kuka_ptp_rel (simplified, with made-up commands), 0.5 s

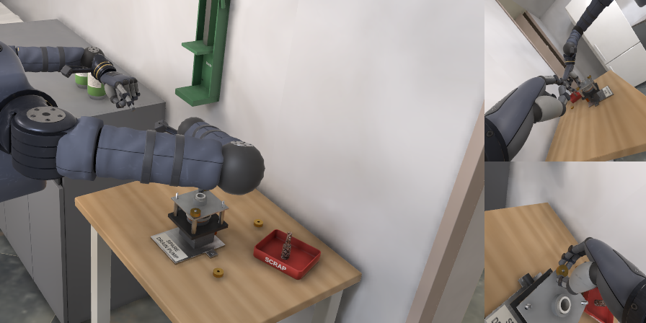R joints 87 40 -106 110 46 -54 67, 539 -97 133, 0 0 -100, 94 35 0, 17, tips 15 31 124, 23 63 125, 6 63 125, -10 42 56, -22 42 51. L joints 41 57 -45 83 142 -72 -88, 501 222 201, 3 -64 -77, -3 77 -64, 0, tips 32 -78 95, 29 -109 121, 6 -40 64, -10 -38 59, -22 -37 55. Torso joints 790. Camera -302 -1082 958, 61 62 -50, 76 -64 12

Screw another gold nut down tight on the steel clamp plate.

R: PTP_REL {A1 -5.49, A2 -15.69, A3 6.97, A4 -8.58, A5 1.89, A6 -41.21, A7 48.11}
R: GRIP(2.3)
L: PTP_REL {A1 -0.03, A2 -0.10, A3 -0.06, A4 -0.06, A5 -0.08, A6 0.05, A7 -0.07}
SET_torso({t1 1.1})
